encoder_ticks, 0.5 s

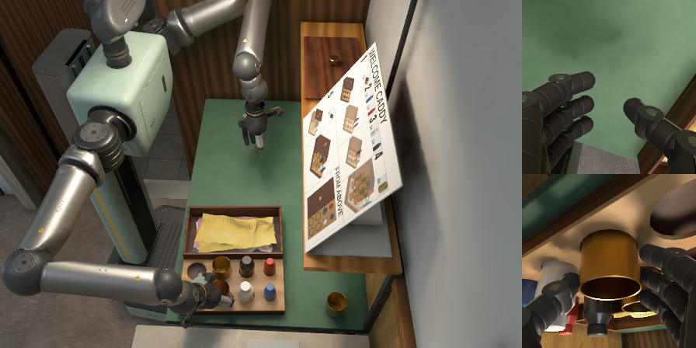R joints 87 95 -99 111 -60 21 -53, 409 -414 878, 18 48 -86, -95 32 -2, 51, tips 0 -34 146, 23 35 147, 0 35 148, -23 35 147. L joints 116 23 -106 122 -72 17 -52, 414 65 972, 0 0 -100, 50 -87 0, 26, tips 0 22 145, 23 -21 147, 0 -21 147, -23 -21 146. Torso joints 700. Base. Camera 632 -901 2065, -13 61 -78, 98 20 0
3040,3131,919,3314,1368,2283,1445,51,0,-34,146,23,35,147,0,35,148,-23,35,147,3369,2310,838,3438,1227,2242,1459,26,0,22,145,23,-21,147,0,-21,147,-23,-21,146,700,0,0,2048

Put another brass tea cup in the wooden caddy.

3041,3132,920,3313,1367,2284,1444,63,0,-41,145,23,38,147,0,39,147,-23,38,147,3369,2310,838,3438,1227,2242,1459,26,0,23,145,23,-21,147,0,-21,147,-23,-21,146,700,0,0,2048
